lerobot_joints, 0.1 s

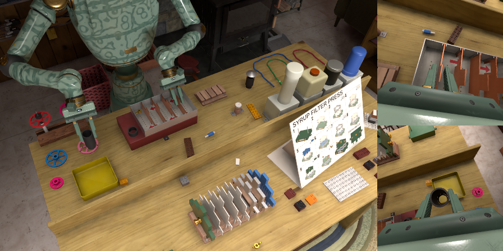R joints 41 54 -44 108 64 -89 -108, 521 -341 213, 59 -7 -80, -9 -100 2, 39. L joints 27 22 -57 110 32 -101 -88, 435 82 105, 62 0 -78, 0 -100 1, 19. Torso joints 462. Base. Camera 1328 -373 1185, -54 31 -78, 48 87 1
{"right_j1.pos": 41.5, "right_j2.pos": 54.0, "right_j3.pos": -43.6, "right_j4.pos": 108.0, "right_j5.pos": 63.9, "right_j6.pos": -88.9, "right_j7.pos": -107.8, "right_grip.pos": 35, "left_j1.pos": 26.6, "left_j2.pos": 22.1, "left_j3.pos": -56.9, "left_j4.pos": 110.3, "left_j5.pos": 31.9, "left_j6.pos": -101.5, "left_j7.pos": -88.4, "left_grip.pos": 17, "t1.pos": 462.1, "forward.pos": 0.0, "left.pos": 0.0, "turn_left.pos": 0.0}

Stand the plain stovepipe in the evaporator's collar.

{"right_j1.pos": 41.7, "right_j2.pos": 52.1, "right_j3.pos": -44.9, "right_j4.pos": 109.9, "right_j5.pos": 63.2, "right_j6.pos": -90.5, "right_j7.pos": -106.5, "right_grip.pos": 26, "left_j1.pos": 25.7, "left_j2.pos": 22.3, "left_j3.pos": -54.3, "left_j4.pos": 115.6, "left_j5.pos": 35.2, "left_j6.pos": -107.9, "left_j7.pos": -87.3, "left_grip.pos": 17, "t1.pos": 462.1, "forward.pos": 0.0, "left.pos": 0.0, "turn_left.pos": 0.0}
